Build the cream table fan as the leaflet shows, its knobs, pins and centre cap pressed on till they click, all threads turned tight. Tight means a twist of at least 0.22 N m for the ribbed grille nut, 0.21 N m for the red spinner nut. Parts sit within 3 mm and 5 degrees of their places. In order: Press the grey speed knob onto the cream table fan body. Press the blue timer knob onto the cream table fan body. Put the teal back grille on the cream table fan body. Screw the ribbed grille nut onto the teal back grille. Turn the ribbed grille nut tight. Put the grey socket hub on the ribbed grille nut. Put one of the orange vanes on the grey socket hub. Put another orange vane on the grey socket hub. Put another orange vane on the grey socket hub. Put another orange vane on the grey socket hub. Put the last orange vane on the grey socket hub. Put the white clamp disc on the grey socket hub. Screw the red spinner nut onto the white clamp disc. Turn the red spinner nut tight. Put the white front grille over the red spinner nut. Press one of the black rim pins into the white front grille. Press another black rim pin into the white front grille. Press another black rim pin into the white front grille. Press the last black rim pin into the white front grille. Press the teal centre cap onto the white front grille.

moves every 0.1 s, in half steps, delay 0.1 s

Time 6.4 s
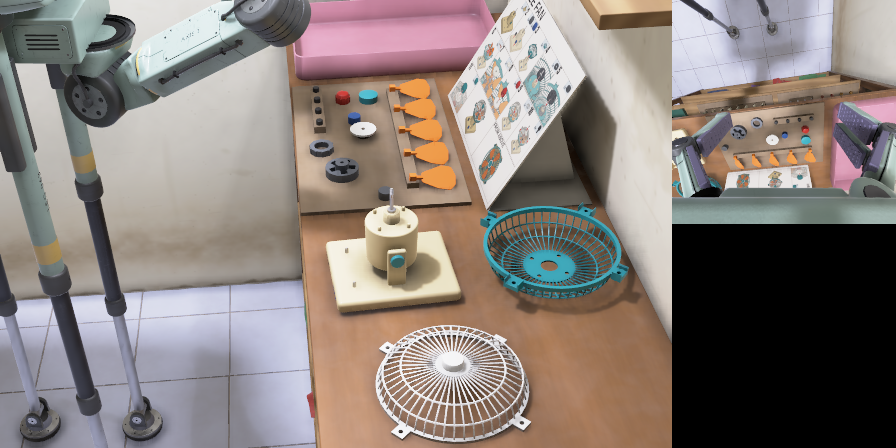C537 R446700704500600500506500600120e471671623

hold
B502497501
B509491502
B517482504
B525474507
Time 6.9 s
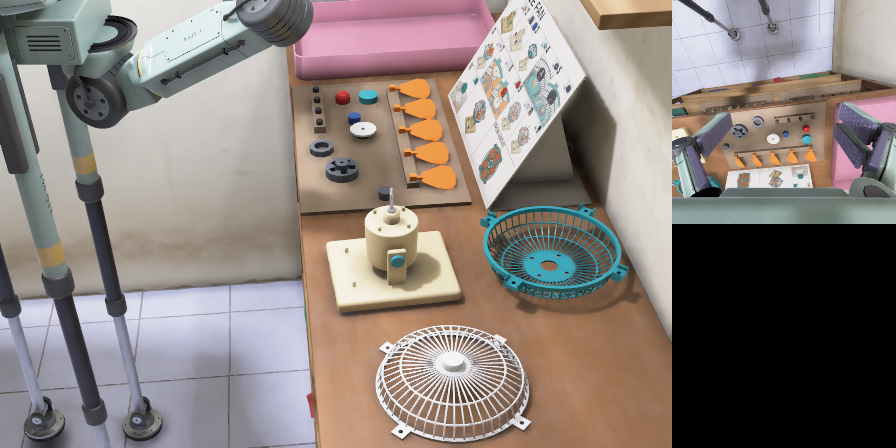C537 R449700701500600500505500600120e475671620

B530468508
B533466509
B533465509
B531468508
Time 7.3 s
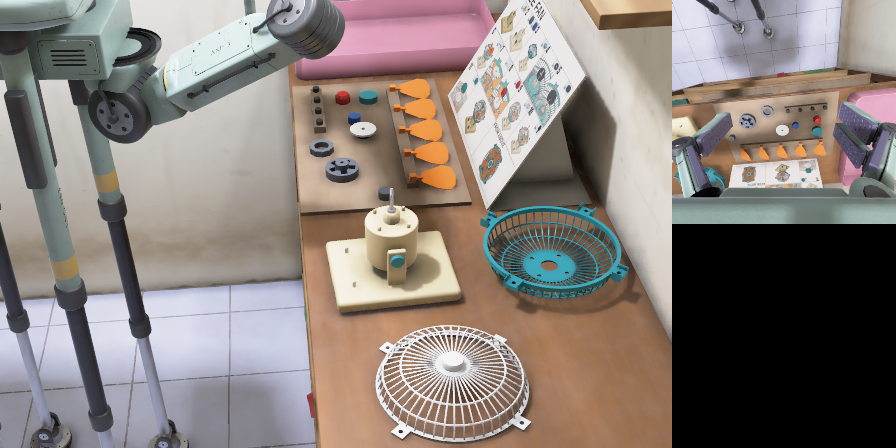C537 R461700688500600500503500600120e488671608

B526473507
B519480506
B511488503
hold
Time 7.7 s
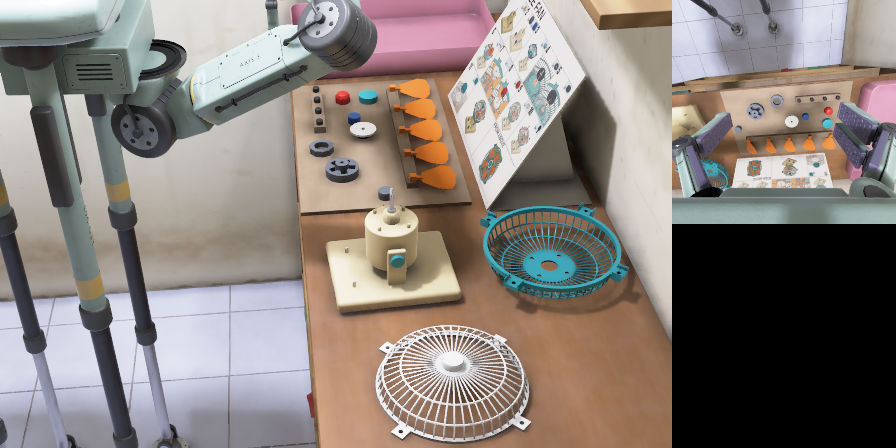C537 R468700680500600500501500600120e497672601

hold
hold
hold
hold
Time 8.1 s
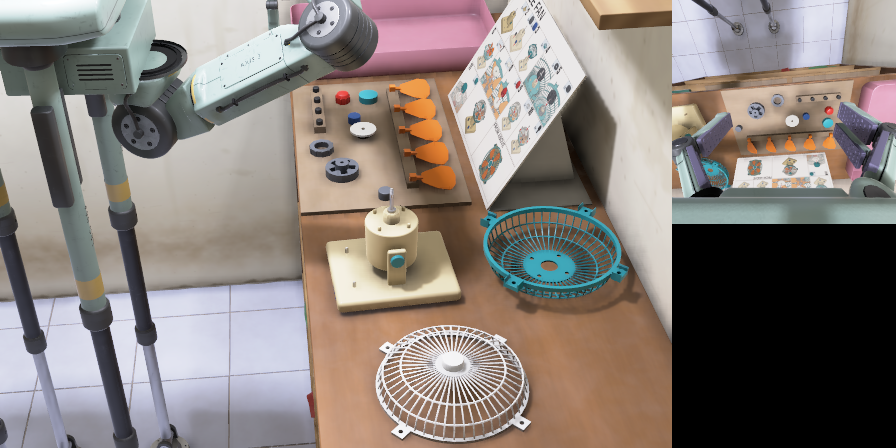C537 R468700680500600500501500600120e497671601

hold
R512514488500500500460
R526532474500500500460
R544552458500500500460
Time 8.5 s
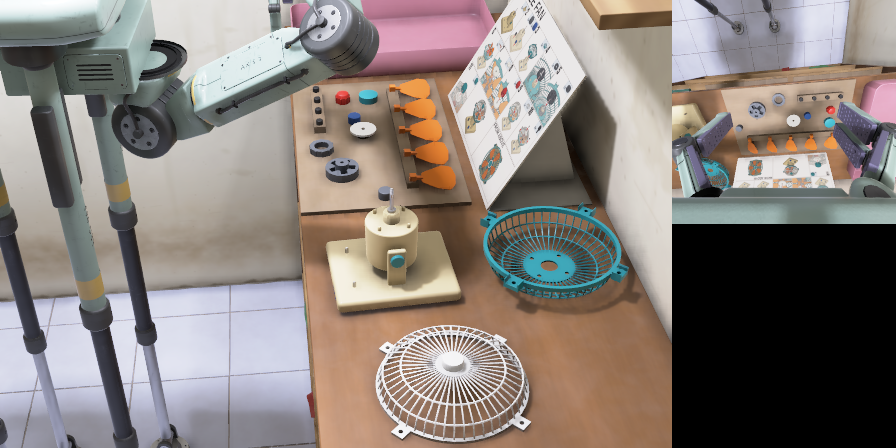C537 R471703677500600500501500600115e498675597

R554564448500500500460e498544424
R560572442500500500460e482536408
R564574438500500500460e468524404
R566578436500500500460e468534410
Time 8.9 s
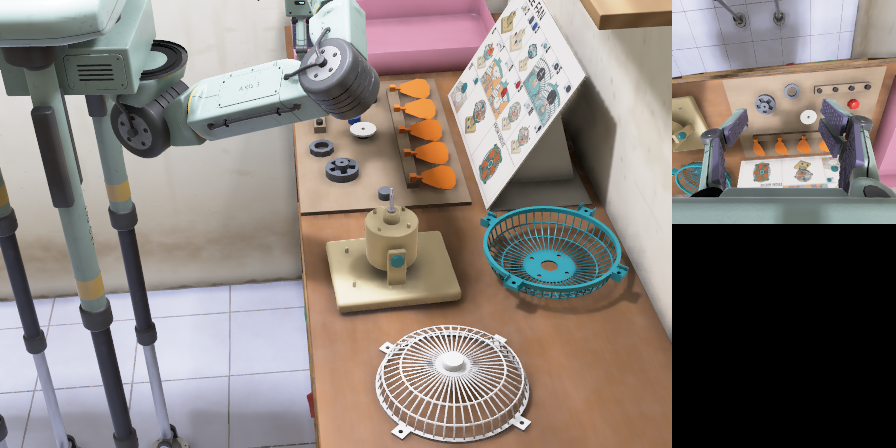C537 R484719665500600500501500600080e495683579

R564576438500500500460e466532420
R566578436500500498466e460528426
R566576436e466542434
R564574438e474554446
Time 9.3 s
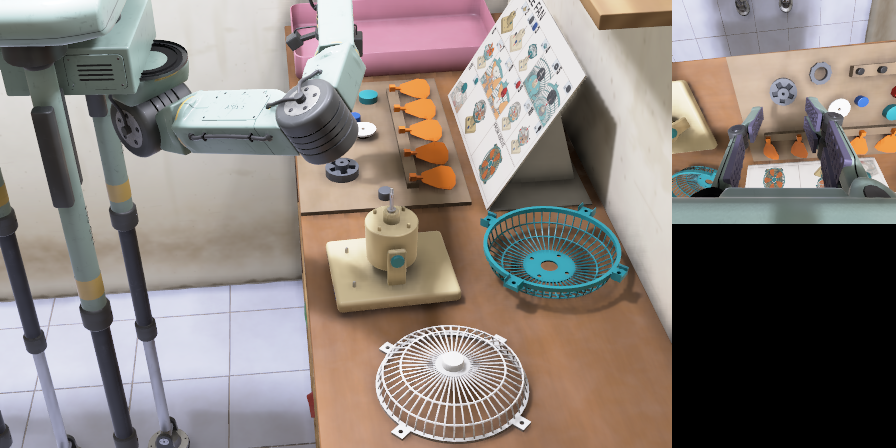C537 R498736651500600500501500600044e488692562

R566578436
R562574440
R556566446
R544550458
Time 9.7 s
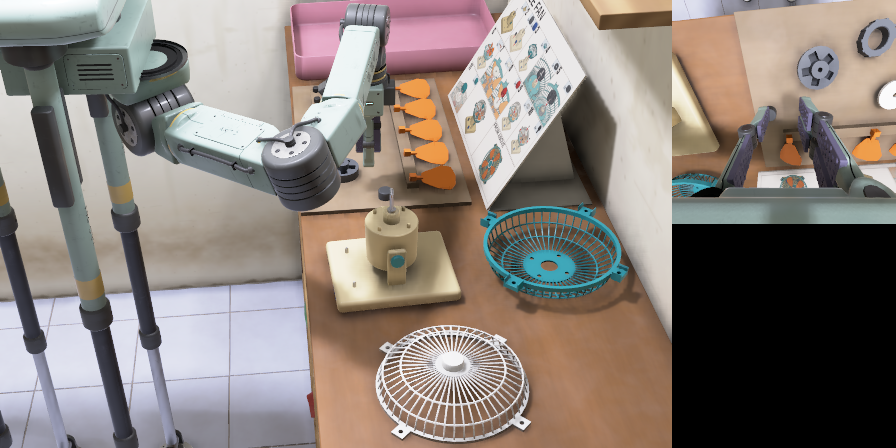C537 R511752638500600501501499600037e482704553

R530532472
R514516488
hold
hold
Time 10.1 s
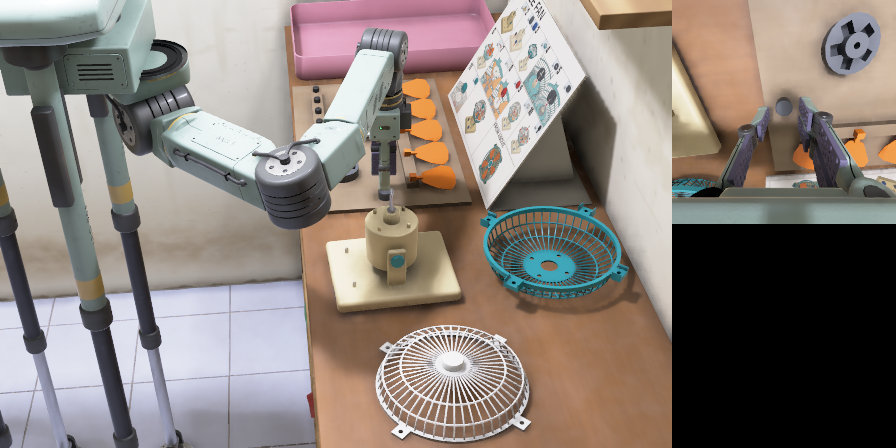C537 R515757634500600500501500600037e480707551

hold
hold
hold
R500498502
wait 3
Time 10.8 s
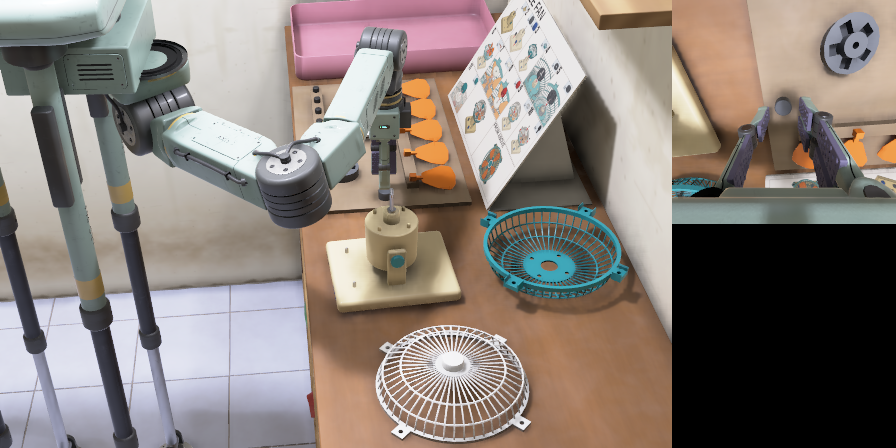C537 R515756634500600500501500600037e481706551

R502514498500500502500
R502528498
R502532500
R500528500
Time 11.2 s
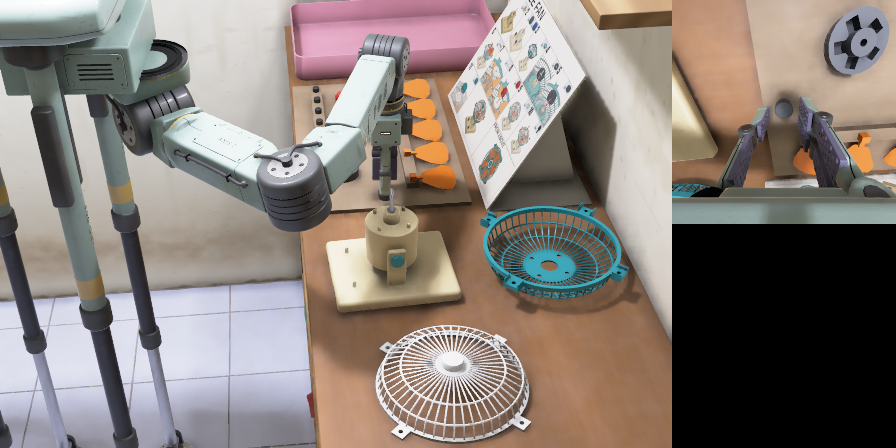C537 R516761634499600500501500600037e481709551

R500522500
R500514500
hold
hold
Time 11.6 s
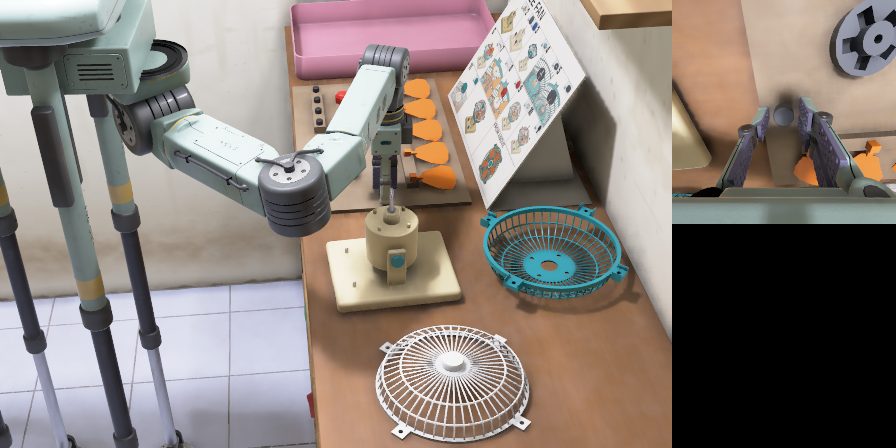C537 R516764634500600500501500600037e481710551

R500500500500500500463
hold
hold
hold
hold
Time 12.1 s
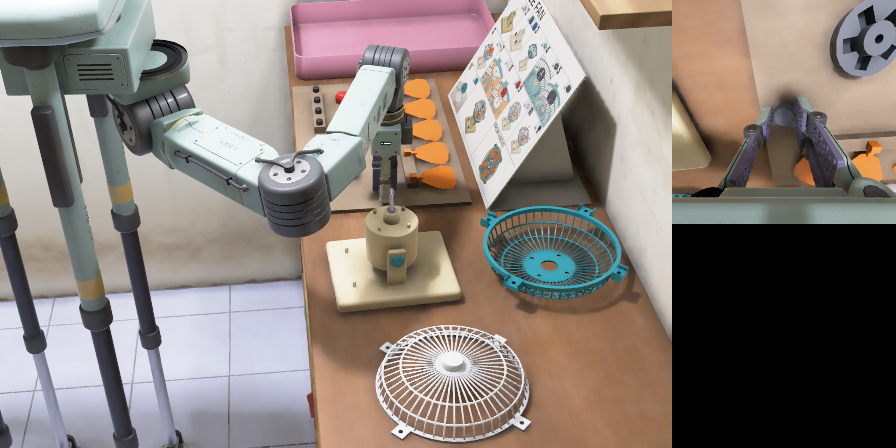C537 R516764634500600500501500600025e481710551

hold
hold
hold
hold
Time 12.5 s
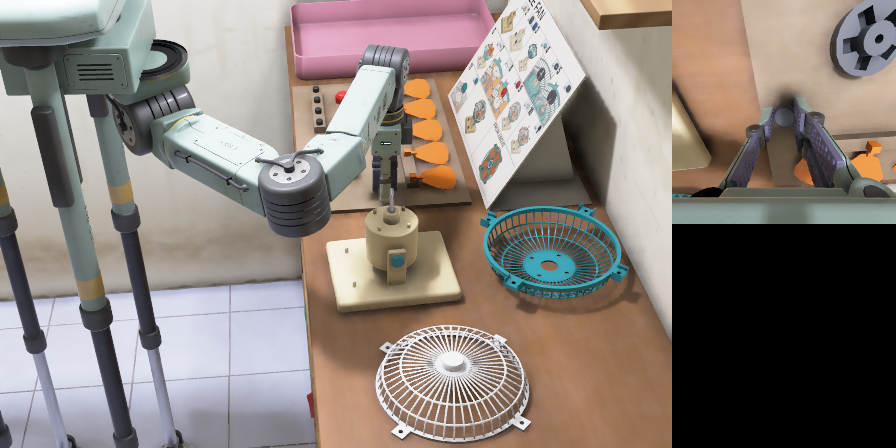C537 R516764634500600500501500600024e481710551

hold
R498480494
R494456484
R486440462
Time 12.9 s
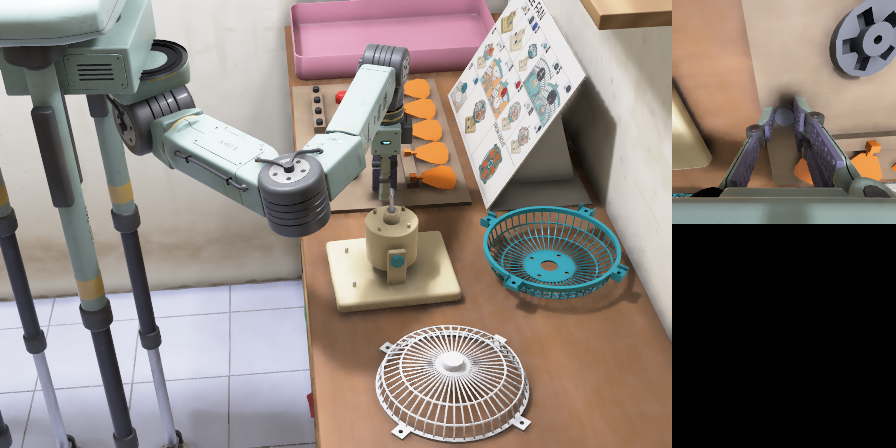C537 R515761633500600500501500600024e479708550

R478436436
R470440416e414448446
R464452404e400454446
R460466394e386470446
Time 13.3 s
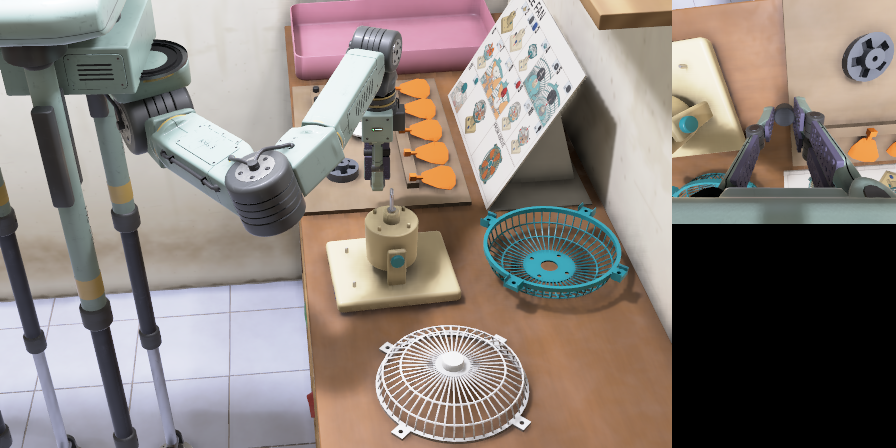C537 R510748618500600500501500600024e462700539

R460480392e380476454
R462496398e388492464
R466510410
R476520438
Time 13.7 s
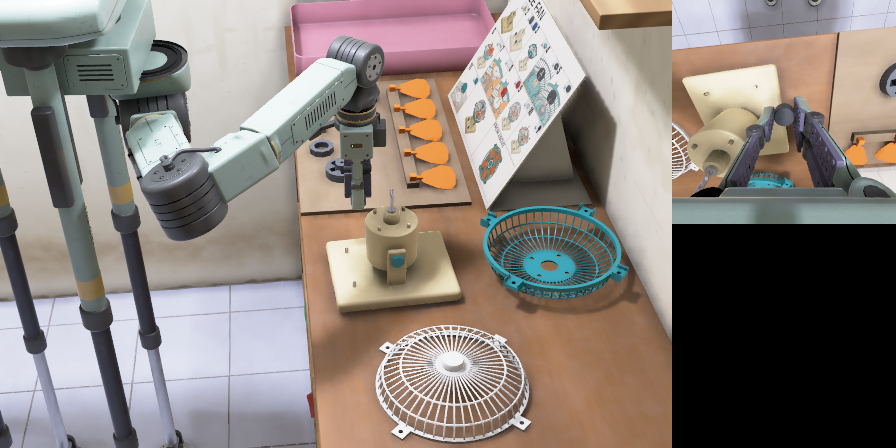C537 R501745596500600501501499600024e437699530

R486526464498500500500
R494518484
R500508494
hold
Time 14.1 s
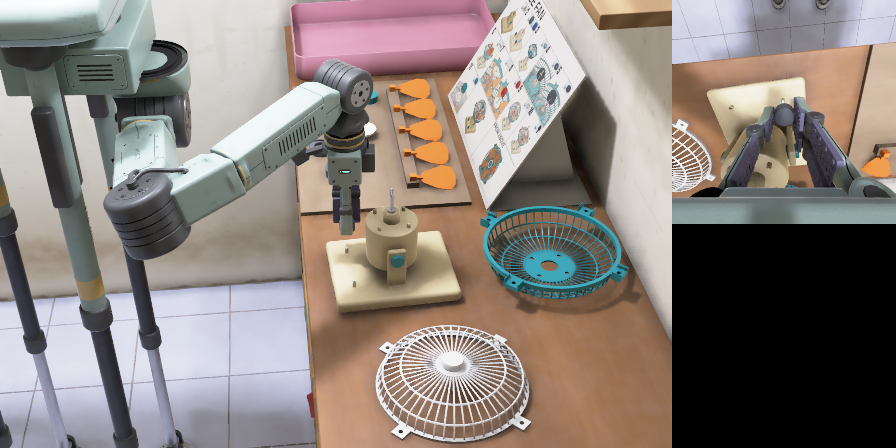C537 R498749588500600500501500600024e432702529

hold
hold
R498514500
R496528500
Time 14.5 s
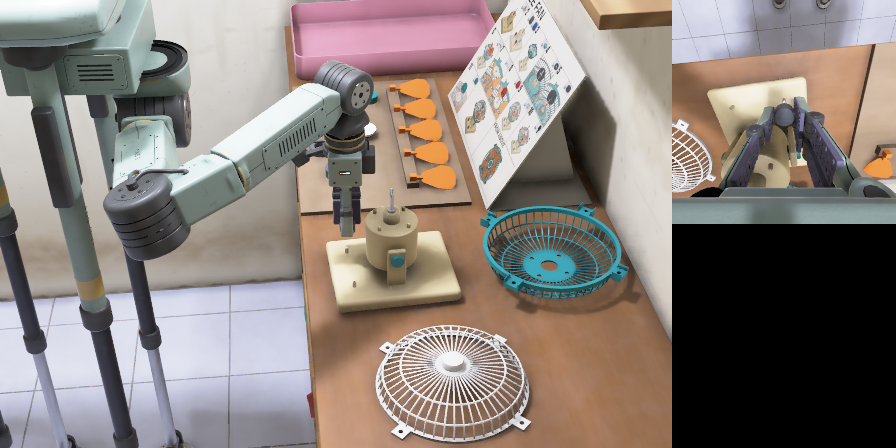C537 R498750588500600500501500600024e432703529

R498532500
R500528500
R500522500
R500518500
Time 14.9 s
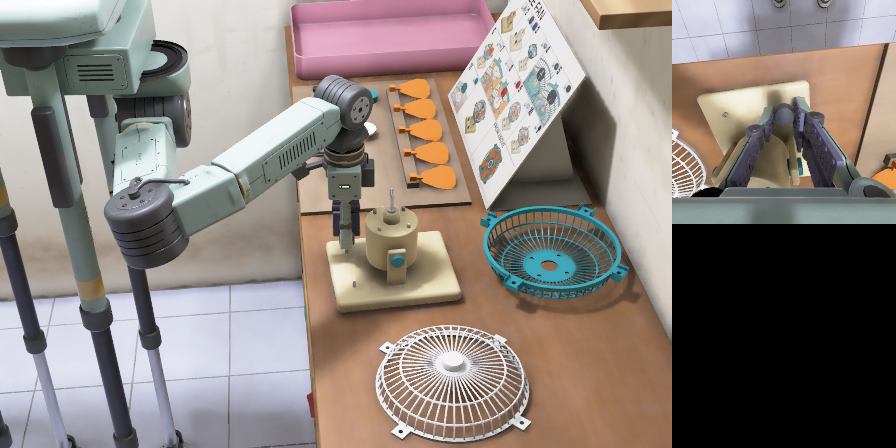C537 R498757588500600500501500600024e432706528

R500518500
R500518500
R500516500
R500518500
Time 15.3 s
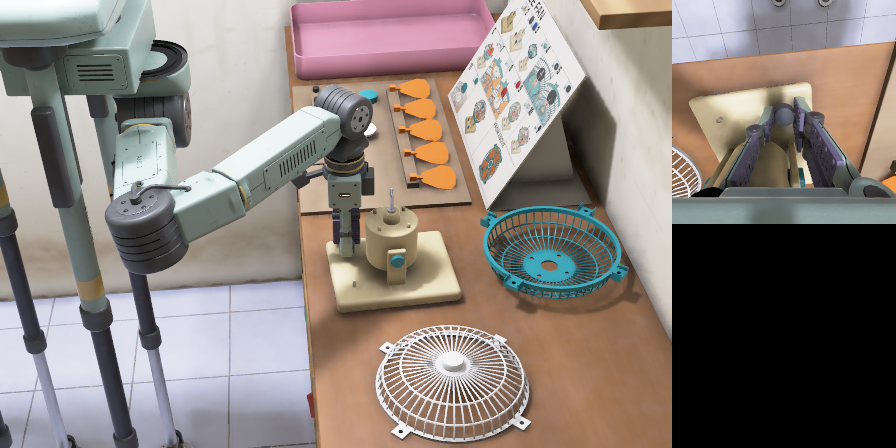C537 R498760588500600500501500600024e431708528

R500518500
R500524500
R500526500
hold
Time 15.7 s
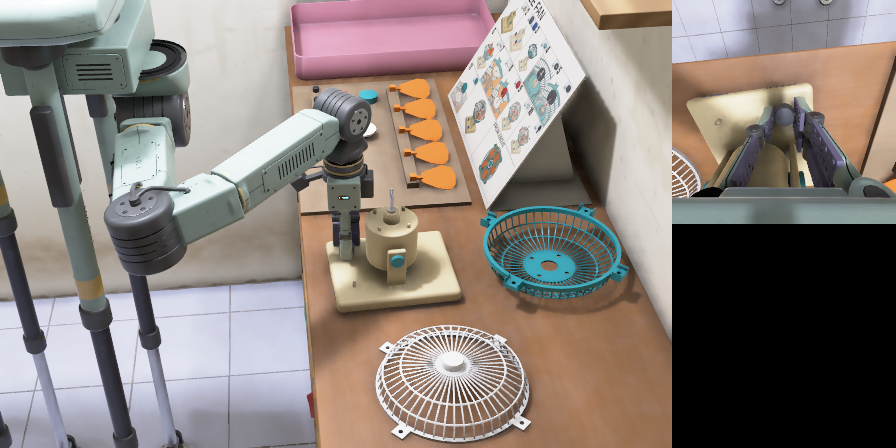C537 R498761588500600499501501600024e431708528

hold
hold
R500508502
R500500502
R500496502
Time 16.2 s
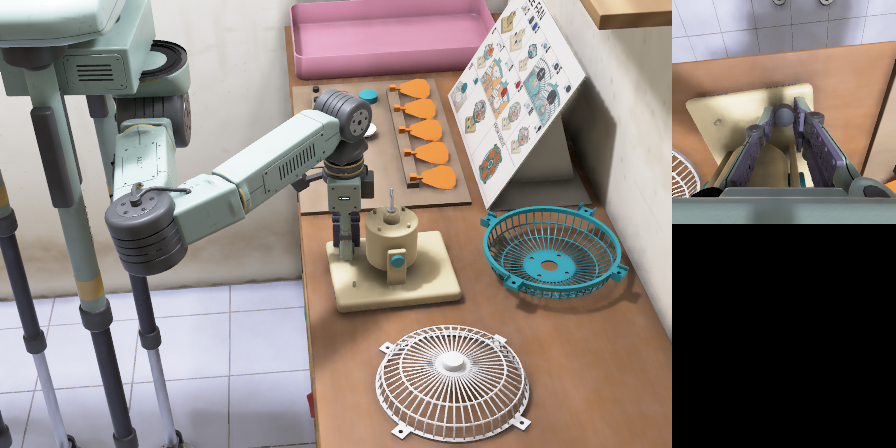C537 R498761588500600499501501600024e431708528

hold
hold
R500500500500500500500
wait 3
R500500500500500500510
hold
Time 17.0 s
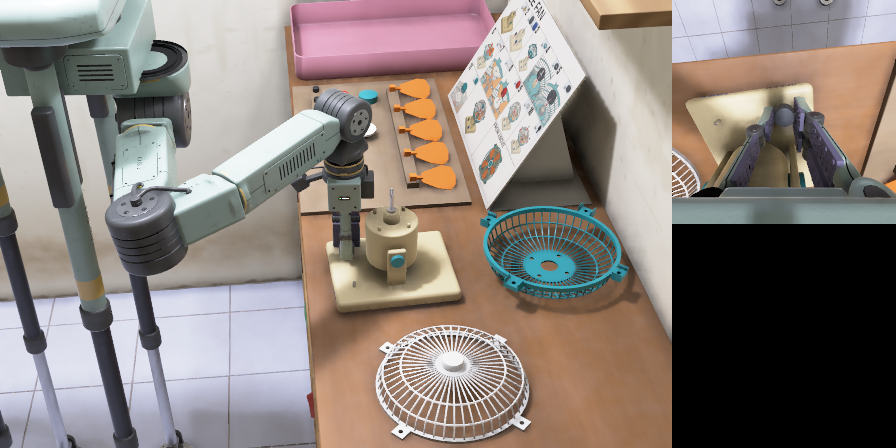C537 R498761588500600499501501600024e431708528

hold
hold
hold
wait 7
R500480502
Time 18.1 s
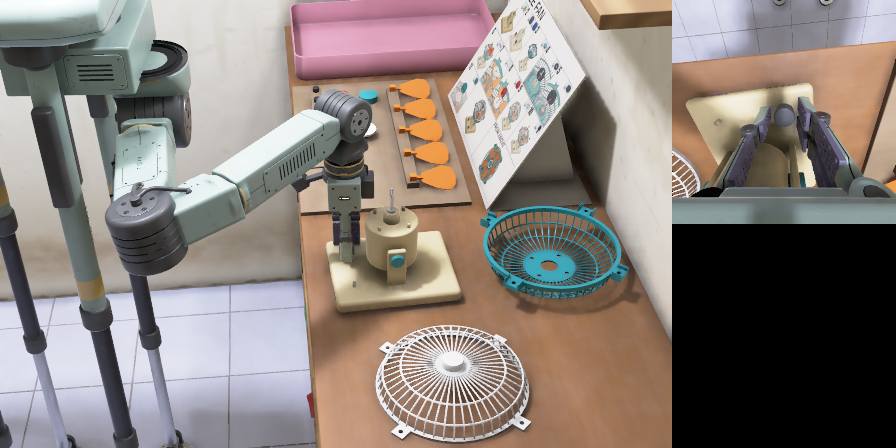C537 R498761588500600499501501600034e431708528

R500460510500502500503
R500458536500508500500
R502464566500516500500
R504472598500526500500
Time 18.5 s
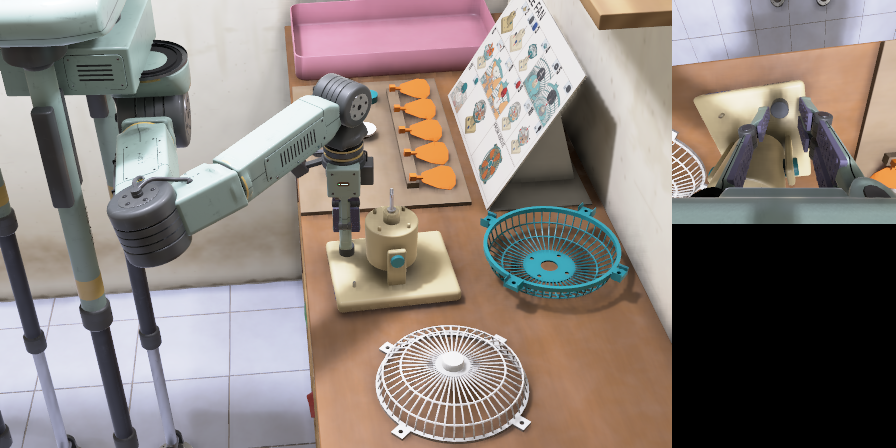C537 R498754594500600499505501600037e438702530

R504480618500532502500
R504484630502536502500
R504488632502536500500
R504494630502534500500
